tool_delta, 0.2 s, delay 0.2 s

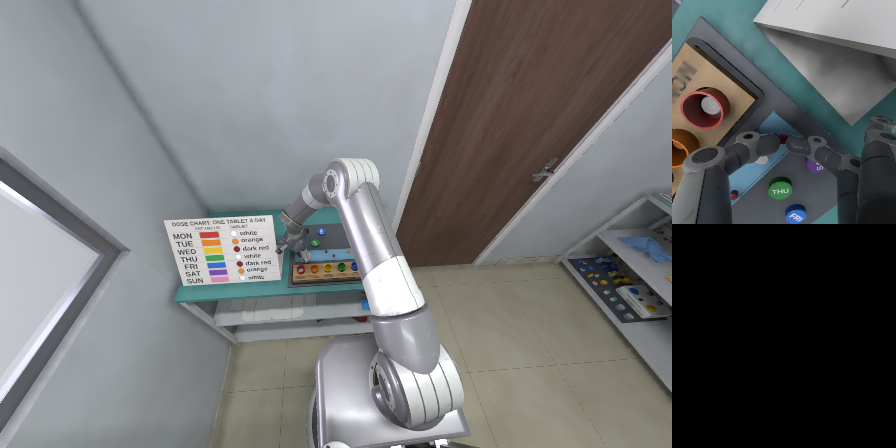R -176 891 580, -6 100 7, -69 -9 72, 6, tips 0 -17 158, 30 113 166, 0 12 160, -30 116 165. Base. Camera 920, 0 76 65, 100 0 0

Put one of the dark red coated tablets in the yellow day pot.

R487460451500500500494t500504498i500498501m500494497r500493504 B500500500
